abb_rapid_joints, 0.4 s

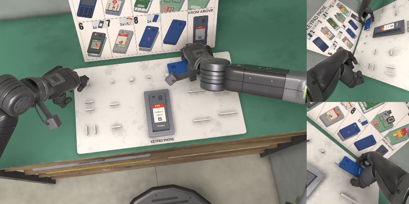R joints 128 31 -123 105 69 -53 79, 578 -112 25, 2 0 -100, 100 7 2, 55, tips 15 12 124, 23 82 126, 6 82 125, -10 40 66, -22 39 59. L joints 78 56 -44 106 88 -82 -6, 512 231 84, -1 0 -100, -64 76 1, 13, tips 18 -27 107, 17 -67 108, 7 -43 74, -10 -40 66, -21 -39 59. Torso joints 171. Base. Camera 210 44 892, 30 -3 -95, -13 -99 -1
T_ROB_R: MoveAbsJ [128.2,31.2,-123.3,104.7,68.7,-53.3,79.4], vmax, fine, tool0;
T_ROB_R: g_MoveTo 55.3;
T_ROB_R: Set_thumb [15.2,11.7,124.4];
T_ROB_R: Set_index [23.5,82.0,125.6];
T_ROB_R: Set_middle [5.8,82.0,125.3];
T_ROB_R: Set_ring [-9.8,40.0,66.5];
T_ROB_R: Set_little [-21.6,39.1,59.1];
T_ROB_L: MoveAbsJ [77.7,56.0,-44.4,105.7,88.2,-82.0,-5.9], vmax, fine, tool0;
T_ROB_L: g_MoveTo 13.0;
T_ROB_L: Set_thumb [17.8,-27.0,106.6];
T_ROB_L: Set_index [17.2,-66.8,107.7];
T_ROB_L: Set_middle [6.6,-43.3,73.8];
T_ROB_L: Set_ring [-10.1,-40.2,65.5];
T_ROB_L: Set_little [-21.3,-38.9,59.2];
Set_torso [171.3];
Set_base [0.0,0.0,0.0];

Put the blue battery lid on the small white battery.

T_ROB_R: MoveAbsJ [128.8,32.2,-123.1,107.5,68.3,-54.7,81.1], vmax, fine, tool0;
T_ROB_R: g_MoveTo 55.2;
T_ROB_R: Set_thumb [15.2,11.5,124.4];
T_ROB_R: Set_index [23.4,81.8,125.6];
T_ROB_R: Set_middle [5.9,81.8,125.3];
T_ROB_R: Set_ring [-9.9,40.6,66.2];
T_ROB_R: Set_little [-21.3,39.1,59.0];
T_ROB_L: g_MoveTo 13.4;
T_ROB_L: Set_thumb [17.8,-26.9,106.7];
T_ROB_L: Set_index [17.1,-66.7,107.6];
T_ROB_L: Set_middle [6.6,-43.4,73.9];
T_ROB_L: Set_ring [-10.2,-40.2,65.2];
T_ROB_L: Set_little [-20.9,-39.4,58.8];
